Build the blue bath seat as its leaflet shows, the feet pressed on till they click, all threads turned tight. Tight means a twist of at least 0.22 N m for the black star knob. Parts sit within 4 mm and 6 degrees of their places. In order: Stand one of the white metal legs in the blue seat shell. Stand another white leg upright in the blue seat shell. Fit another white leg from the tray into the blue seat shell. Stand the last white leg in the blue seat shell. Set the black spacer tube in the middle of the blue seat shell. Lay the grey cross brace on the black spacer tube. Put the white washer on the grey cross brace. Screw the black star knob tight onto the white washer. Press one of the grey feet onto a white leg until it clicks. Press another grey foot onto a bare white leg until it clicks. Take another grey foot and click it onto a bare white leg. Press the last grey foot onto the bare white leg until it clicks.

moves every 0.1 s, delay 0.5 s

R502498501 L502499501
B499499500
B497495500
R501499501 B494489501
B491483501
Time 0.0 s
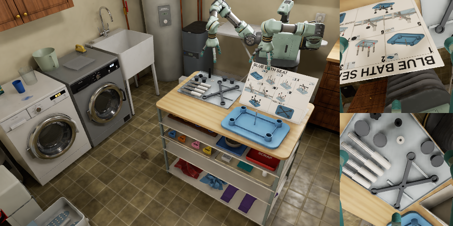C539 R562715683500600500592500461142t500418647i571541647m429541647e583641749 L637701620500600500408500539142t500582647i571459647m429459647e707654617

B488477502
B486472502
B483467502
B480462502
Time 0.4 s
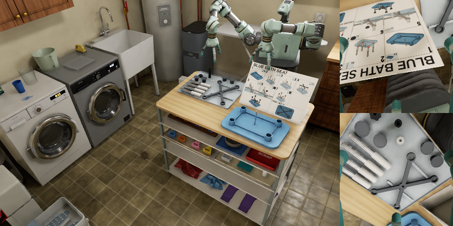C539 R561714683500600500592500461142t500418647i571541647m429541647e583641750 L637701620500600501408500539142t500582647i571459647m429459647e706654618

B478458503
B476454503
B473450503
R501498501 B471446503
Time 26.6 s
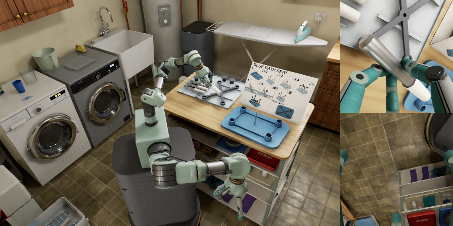C539 R548744400500600500487500599142t500418647i571541647m429541647e481672384 L552731617545589512584454528017t500515649i506484649m491485650e472709643

L550477453520514494500
L550479453521514494500
L550482453522514495500
L550484454522513495500
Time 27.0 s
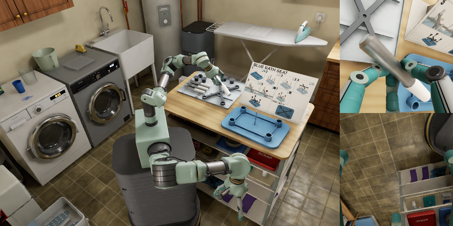C539 R548744400500600500487500599142t500418647i571541647m429541647e481672384 L568721603554582521583444502017t500515649i506484649m491485650e487698634

L550488454522512496500
L550490454522512496500
L549494454523512496500
L549497455523511496500
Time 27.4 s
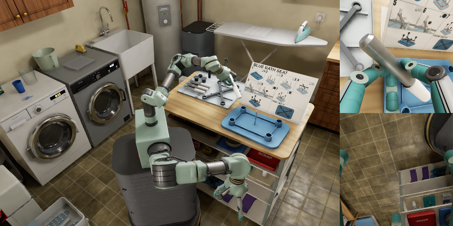C539 R548745400500600500487500599142t500418647i571541647m429541647e481672384 L584715590561574528579442479017t500515649i506484649m491485650e498691624

L548502456524510497500
L548505456524509498500
L547510456524509498500e531507434
L547514457524508498500e528510431
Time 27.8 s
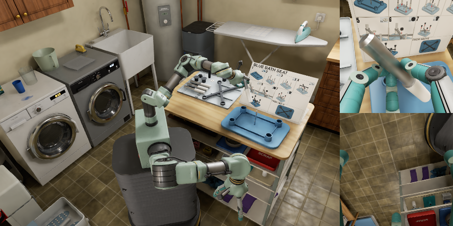C539 R548745400500600500487500599142t500418647i571541647m429541647e481672384 L601711576568563537573448455017t500515649i506484649m491485650e512685608

L546518457525508498500
L545522458525507499500
L543525460524506499500
L540526464522505500500
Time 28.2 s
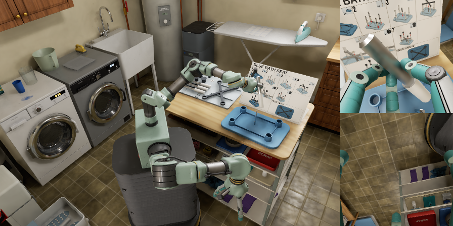C539 R548745400500600500487500599142t500418647i571541647m429541647e481672384 L617712562574551544566462435017t500515649i506484649m491485650e523684589

L531522472518504500500
L522516480513503500500
L512509489508502499500
L506505494505501499500
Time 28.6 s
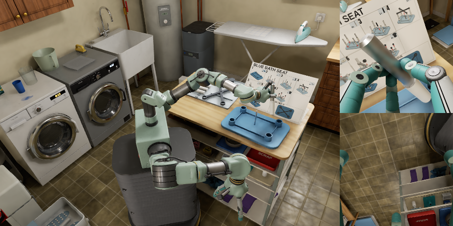C539 R548745400500600500487500599142t500418647i571541647m429541647e481671384 L635719547578536551559484421017t500515649i506484649m491485650e535692562

hold
hold
L499499501
hold
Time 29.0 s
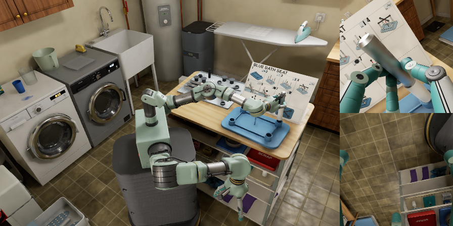C539 R548745400500600500487500599142t500418647i571541647m429541647e480671384 L644725539580528554556498417017t500515649i506484649m491485650e539701549

hold
hold
hold
hold
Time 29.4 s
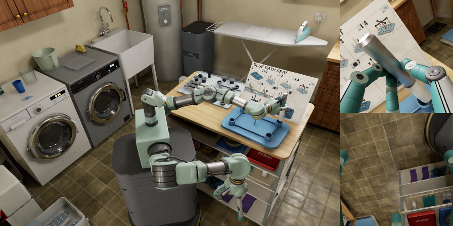C539 R548745400500600500487500599142t500418647i571541647m429541647e480671384 L646726538580526554556500417017t500515649i506484649m491485650e539705546

L497499503
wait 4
L498499501502500501500
L498501500504500501500
L498503499506500501500
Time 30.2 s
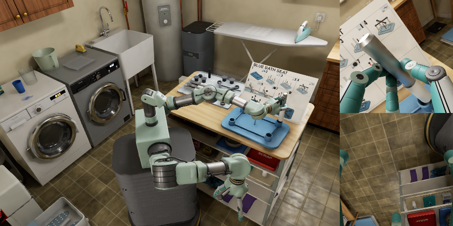C539 R548745400500600500487500599142t500418647i571541647m429541647e480671384 L645726538580526554556500417017t500515649i506484649m491485650e539705546

L498504499506500501500
L498505499
L498506500
L498506501
L498506501
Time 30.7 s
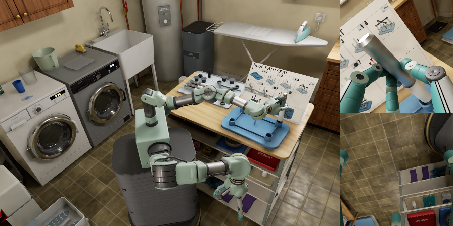C539 R548745400500600500487500599142t500418647i571541647m429541647e480671384 L645726538580525555556503417017t500515649i506484649m491485650e539705546

hold
hold
hold
L498499501
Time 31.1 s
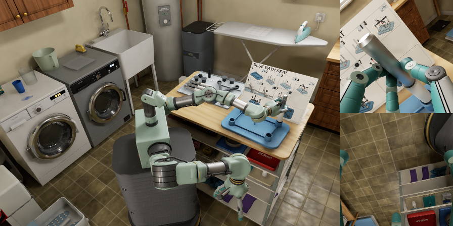C539 R548745400500600500487500599142t500418647i571541647m429541647e480671384 L645728538580524556556507417017t500515649i506484649m491485650e540706544

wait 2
L498506501
L498514501
L498519501
L498519501
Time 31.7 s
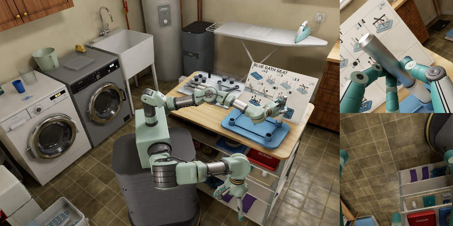C539 R548745400500600500487500599142t500418647i571541647m429541647e480671384 L645730538580524556556507417017t500515649i506484649m491485650e540707545

L498515501
L498511501
hold
hold
hold
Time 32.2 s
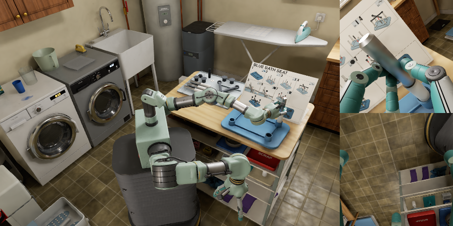C539 R548745400500600500487500599142t500418647i571541647m429541647e480671384 L645734538580524556556507417017t500515649i506484649m491485650e541708545

hold
Lt500495494i506497500m480507498
Lt500516494i509495500m475513497
L498499501t500516494i511495500m474514496
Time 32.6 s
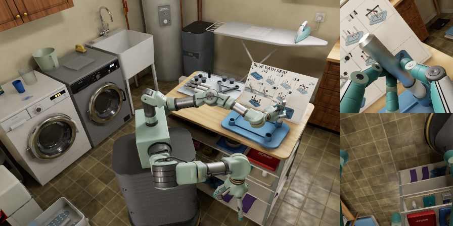C539 R548745400500600500487500599142t500418647i571541647m429541647e480671384 L645738538580524556556507417017t500515649i506484649m491485650e541711545

Lt500516492i506497501m478514493
Lt500520499i499501501m493510493
Lt500511504i495503500m496508494
Lt500504507i495503500m498506497
Lt500497505
